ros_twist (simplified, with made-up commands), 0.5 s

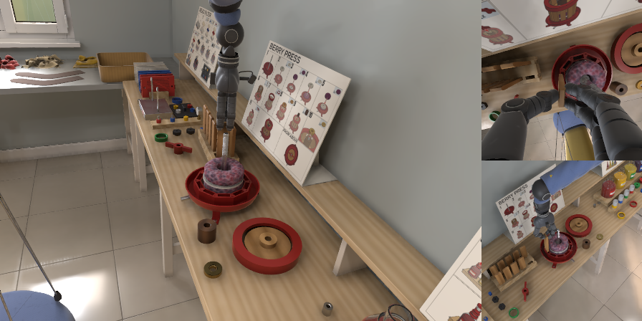R 803 -184 1015, 0 -1 -100, -45 -89 1, 7, tips 0 -15 176, 15 14 178, -15 14 178. Base. Camera 306 -1027 1452, 48 72 -50, 85 -52 8

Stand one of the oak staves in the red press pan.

twist: {linear: {x: 0.002, y: -0.008, z: -0.040}, angular: {x: -0.05, y: 0.01, z: 0.02}}
gripper: {position: 0.000}
thumb: {thumb_x: 0.000, thumb_y: 0.000, thumb_z: 0.000}
index: {index_x: 0.000, index_y: 0.000, index_z: 0.000}
middle: {middle_x: 0.000, middle_y: 0.000, middle_z: 0.000}
cmd_vel: {linear: {x: 0.000, y: 0.000}, angular: {z: 0.000}}
